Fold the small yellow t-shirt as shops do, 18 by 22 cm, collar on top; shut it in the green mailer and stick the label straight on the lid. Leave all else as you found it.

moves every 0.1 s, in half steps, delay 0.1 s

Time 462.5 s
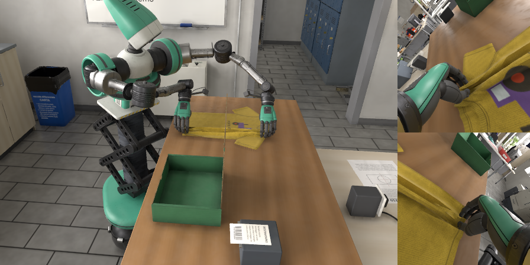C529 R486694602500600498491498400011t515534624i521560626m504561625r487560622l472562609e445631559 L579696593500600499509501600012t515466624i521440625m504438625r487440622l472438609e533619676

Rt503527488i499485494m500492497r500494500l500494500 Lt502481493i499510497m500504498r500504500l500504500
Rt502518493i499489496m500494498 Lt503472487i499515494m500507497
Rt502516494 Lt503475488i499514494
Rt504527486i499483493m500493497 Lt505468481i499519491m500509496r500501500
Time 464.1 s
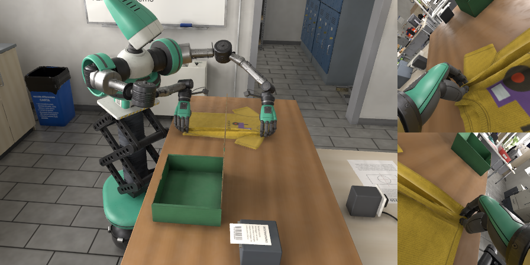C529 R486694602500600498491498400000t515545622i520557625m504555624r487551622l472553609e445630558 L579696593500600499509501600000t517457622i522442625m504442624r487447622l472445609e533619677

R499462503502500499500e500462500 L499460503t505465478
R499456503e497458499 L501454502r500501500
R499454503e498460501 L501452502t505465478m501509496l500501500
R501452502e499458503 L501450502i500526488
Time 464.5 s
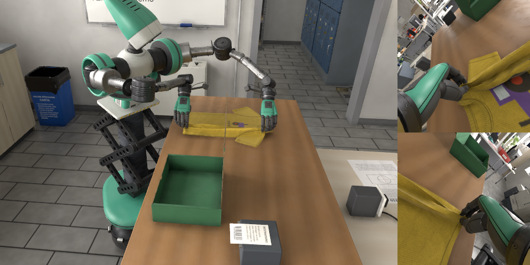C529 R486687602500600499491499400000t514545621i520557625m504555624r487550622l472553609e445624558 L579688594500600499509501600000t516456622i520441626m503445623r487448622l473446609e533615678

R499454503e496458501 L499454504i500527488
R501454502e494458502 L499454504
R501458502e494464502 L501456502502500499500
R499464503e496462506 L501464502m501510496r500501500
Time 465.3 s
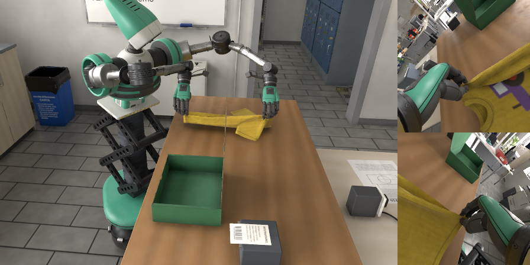C529 R486671603500600499491499400000t514545621i520557625m504555624r488550622l472553609e443608560 L579672594500600500509500600000t516456622i521441626m503446624r487449622l473447609e531608680

hold
R499498498 L499498498
Li498528487
hold
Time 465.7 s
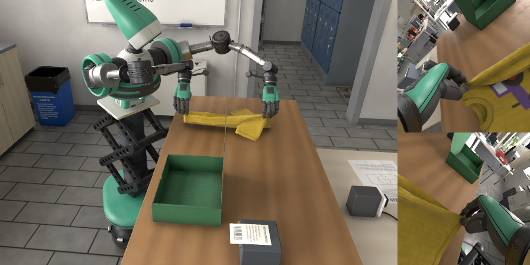C529 R486671603500600499491499400000t514545621i520557625m504555624r488550622l472553609e443607560 L579672594500600500509500600000t516456622i521441626m503446624r487449622l473448609e531608680

hold
R498498501 L500498500
hold
hold
L498498501
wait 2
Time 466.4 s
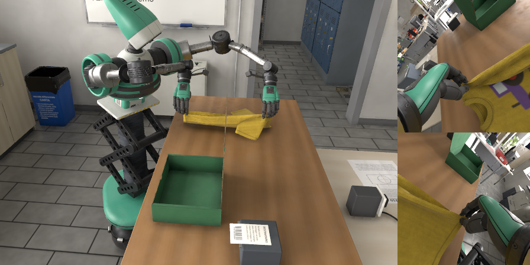C529 R486670603500600499491499400000t514545621i520557625m504555624r488550622l472553609e443607560 L579671594500600500509500600000t517456622i522441626m503446624r487449622l473448609e531607680

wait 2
R499494498e496488499 L501492502
R499486496500498500500e492474503 L499484504498498501500
R498476494498496501500 L501474508498496501500r500501500
R498468494498494501500e486456509 L500468513498494501500
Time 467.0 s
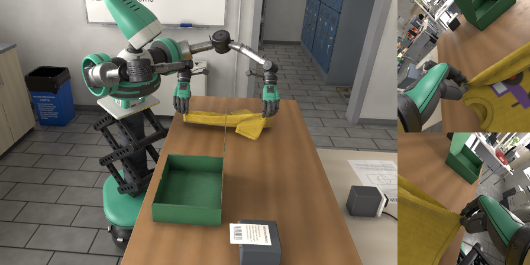C529 R486669603500600499491499400000t514545621i520557625m504555624r488550622l472553609e442605560 L579670594500600499508501600000t517455622i522441626m503446624r487449622l473448609e531607681

R499460492496494501500e479438512 L501458515497494499500
R499454490496492499500e475436513 L499452515496492499500
R499450490496492499500e472442510 L500448517496492499500
R499452490496492499500e470444512 L500450517496492501500
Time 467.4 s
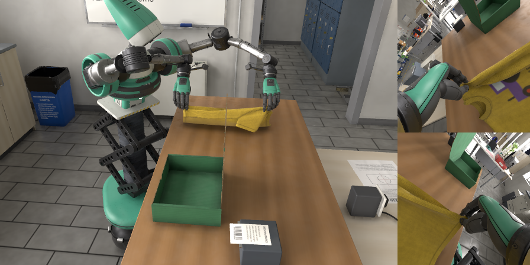C529 R486662601500600497496497400000t514545621i520557625m504555624r488550622l472553609e438594562 L580662597500600497503503600000t517455622i522441626m503446624r487450622l473448609e530603686

R499452490496492501500e469446515 L501452516498492501500
R499452490496492501500e465446516 L501450516497492499500
R499452490496492499500e466450518 L500450517496492499500
R499452490496492499500e471464508 L500450517496492501500
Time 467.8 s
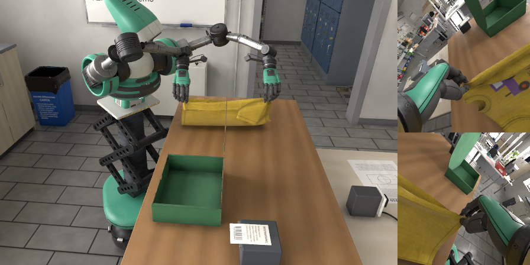C529 R486652599500600494502494400000t514545621i520557626m504555624r488550622l472553609e432583565 L580652600500600494498506600000t517455622i522441626m503446624r487450622l473448609e528600691

R499456490496494499500e477478500 L501454515498494501500
R499464492498494501500 L502464512498496501500
R500474494498496501500 L501474508498496501500
R501480496 L502478506497496499500
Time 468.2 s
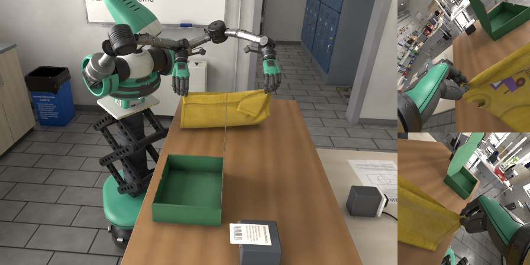C529 R485643597500600492507492401000t514546621i520557626m504555624r488550622l472553609e427577566 L580643603500600492493508599000t517455622i522441626m503446624r487450622l473448609e527597694

R499490498498498501500 L499488504
L499494503
hold
hold
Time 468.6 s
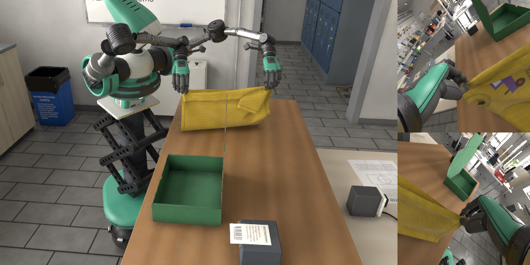C529 R486641596500600491508491401000t515546621i520557626m504555624r488550622l472553609e426577566 L580640604500600491491509599000t517455622i522441626m503446624r487450622l473448609e526597696

hold
R498498501
hold
hold
hold
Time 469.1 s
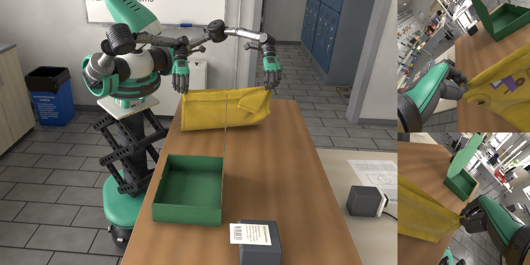C529 R485640596500600491508491401000t515546621i520557626m504555624r488550622l472553609e426577566 L580640604500600491491509599000t517455622i522441626m503446624r487450622l473448609e526596696

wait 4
R499490498499498498500 L499490503500498500500
R501480496497496499500 L500480506498496501500
R499468492496494499500 L500466511496494499500
R500458487496492499500 L499458515495492498500
R501450485493490498500 L496448518493488498500
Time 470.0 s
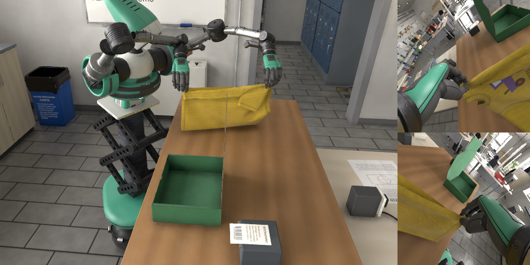C529 R486637595501599489511489401000t515546621i520557626m504555624r488550622l472553609e424576566 L580637605500599489489511599000t517455622i522441626m503446624r487450622l473448609e525596697

R502444482493488498500 L495444521493486498500
R504442480491486499500 L495442521491488499500
R503444478491486499500 L495446521491488499500
R505450477490486497500 L495448521493486498500
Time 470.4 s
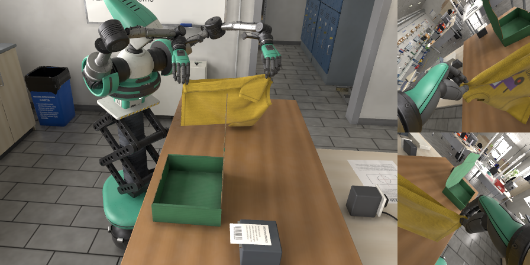C529 R486626591503599484519484403000t515546621i520557626m504555624r488550622l472553609e419573564 L579626609503599484481516597000t517455622i522441626m503446624r487450622l473448609e522594703

R505454479490488497500 L493452522493486498500
R507458478490488497500e475488496 L493458522493488498500
R507462477493486498500e475490494 L493462522493488498500
R507466477492484496500 L493466522492486496500
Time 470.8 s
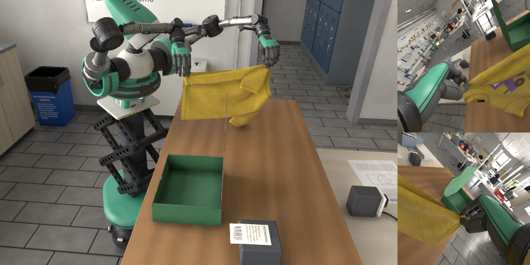C529 R488616586506597478527478406000t515546621i520557626m504555624r488550622l472553609e414571563 L578616613506598479472522594000t517455622i522441626m503446624r487450622l473448609e519593709

R507470477492484496500 L490470520492482496500
R509472476492482494500 L488472521492482494500
R510472473492482494500 L488472521492482494500
R510474473490482495500 L488474521492482494500m501510495
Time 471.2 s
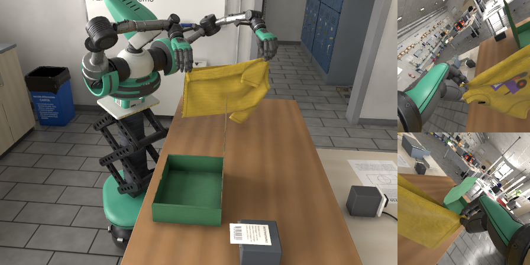C529 R490610581511596474537472412000t515546621i520557626m504555624r488550622l472553609e409570560 L577610617511596474462528588000t516455622i522441626m503446624r487450622l473448609e516593716

R512474473490482495500 L486474522492482494500
R514476472492482494500 L484476522492482494500
R515478471492482494500 L484476522492482494500
R517480471492482494500 L484480522492482496500
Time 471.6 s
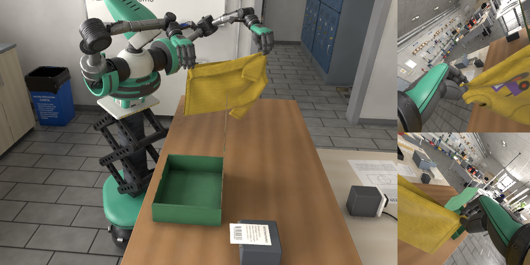C529 R492604575518594470547465419000t515546621i520557626m504555624r488550622l472553609e404571557 L574604621519594470453535581000t516455622i522441626m503446624r487450622l473448609e513595723

R517482471492482494500 L484482520492482496500
R519486470492482494500 L482486521492482494500
R519490470492482494500 L482488521492482494500e495532523
R518492473494484494500 L484492520494482496500e500532517
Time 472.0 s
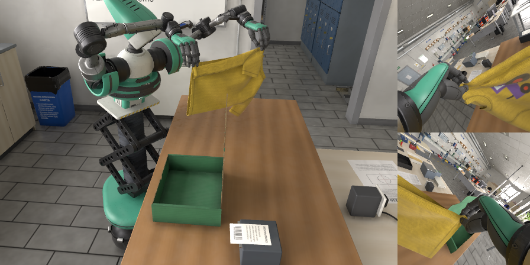C529 R496601569525591467556459428000t514546621i520557626m504555624r488550622l472553609e400574552 L571601625526591467444542572000t516455622i522441626m503446625r487450622l473448609e510599728

R515494476494486494500 L485494518495486498500e500528513
R511496482494490496500 L488496513497490497500
R508498487497492497500 L493498509497492499500
L496498506
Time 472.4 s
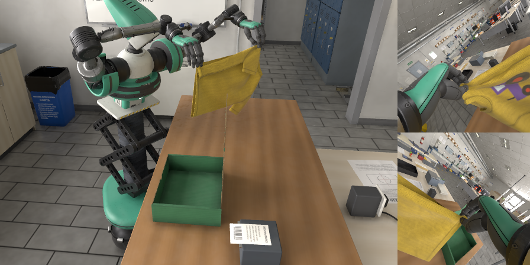C529 R500599564531589466561454436000t514546621i520557626m504555624r488550622l472553609e398577549 L568599628532589466438546564000t516455622i522441626m503446625r487450622l473448609e510606731

hold
hold
hold
hold
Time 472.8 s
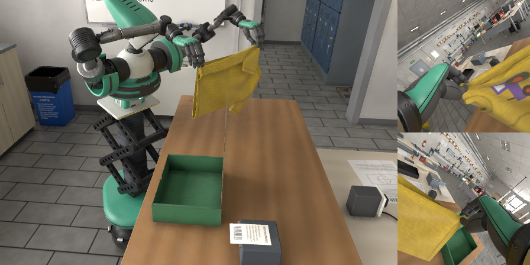C529 R501599563533588466562453437000t514546621i520557626m504555624r488550622l472553609e397577548 L568599629532588466437547562000t516455622i522441626m503446625r487450622l473448609e510606732

hold
L501500502
hold
hold
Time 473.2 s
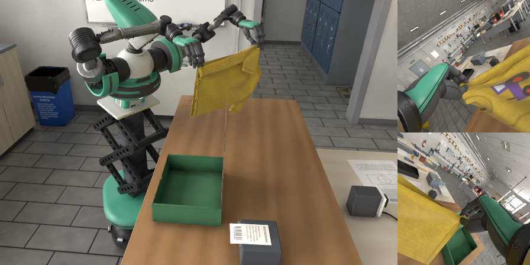C529 R501599563533588466562453437000t514546621i520557626m504555624r488550622l472553609e397577548 L568599629532589466437547562000t516455622i522441626m503446625r487450622l473448609e510606732

L500500500
hold
hold
hold
B501499507
